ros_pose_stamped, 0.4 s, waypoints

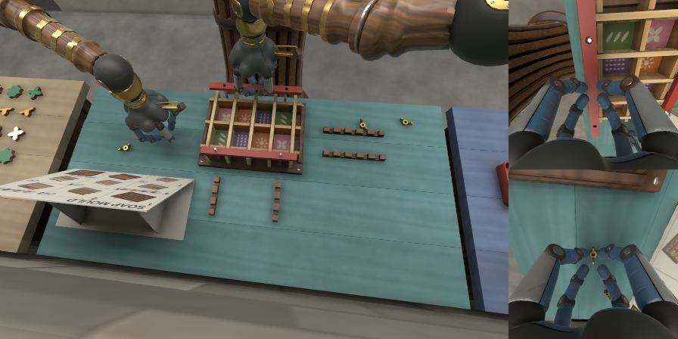R 445 -273 868, 0 0 -100, 76 -65 0, 31, tips 0 -25 179, 25 -1 178, 0 26 179, -25 0 179. L 307 26 946, 1 0 -100, 74 67 0, 24, tips 0 22 177, 22 -5 176, 4 -22 176, -21 4 176. Base. Camera 804 115 1604, -32 -9 -94, -11 99 -6
right_pose: {position: {x: 0.4450, y: -0.2733, z: 0.8680}, orientation: {x: -0.910, y: -0.416, z: 0.000, w: 0.002}}
right_gripper: {position: 0.0313}
right_thumb: {thumb_x: 0.0000, thumb_y: -0.0254, thumb_z: 0.1789}
right_index: {index_x: 0.0253, index_y: -0.0006, index_z: 0.1785}
right_middle: {middle_x: 0.0001, middle_y: 0.0255, middle_z: 0.1786}
right_ring: {ring_x: -0.0253, ring_y: -0.0001, ring_z: 0.1789}
left_pose: {position: {x: 0.3072, y: 0.0262, z: 0.9462}, orientation: {x: 0.406, y: 0.914, z: -0.001, w: 0.004}}
left_gripper: {position: 0.0244}
left_thumb: {thumb_x: 0.0000, thumb_y: 0.0220, thumb_z: 0.1773}
left_index: {index_x: 0.0221, index_y: -0.0053, index_z: 0.1760}
left_middle: {middle_x: 0.0036, middle_y: -0.0219, middle_z: 0.1761}
left_ring: {ring_x: -0.0207, ring_y: 0.0036, ring_z: 0.1762}
base: {forward: 0.0000, left: 0.0000, turn_left: 0.000}

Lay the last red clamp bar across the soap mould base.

right_pose: {position: {x: 0.4451, y: -0.2733, z: 0.8679}, orientation: {x: -0.913, y: -0.409, z: 0.001, w: 0.001}}
right_gripper: {position: 0.0311}
right_thumb: {thumb_x: 0.0000, thumb_y: -0.0255, thumb_z: 0.1789}
right_index: {index_x: 0.0251, index_y: -0.0003, index_z: 0.1781}
right_middle: {middle_x: 0.0002, middle_y: 0.0256, middle_z: 0.1786}
right_ring: {ring_x: -0.0250, ring_y: 0.0004, ring_z: 0.1785}
left_pose: {position: {x: 0.3072, y: 0.0249, z: 0.9368}, orientation: {x: 0.406, y: 0.914, z: -0.001, w: 0.004}}
left_gripper: {position: 0.0087}
left_thumb: {thumb_x: 0.0020, thumb_y: 0.0083, thumb_z: 0.1701}
left_index: {index_x: 0.0060, index_y: 0.0115, index_z: 0.1669}
left_middle: {middle_x: -0.0121, middle_y: -0.0058, middle_z: 0.1670}
left_ring: {ring_x: -0.0043, ring_y: -0.0111, ring_z: 0.1669}
base: {forward: 0.0002, left: -0.0001, turn_left: 0.000}
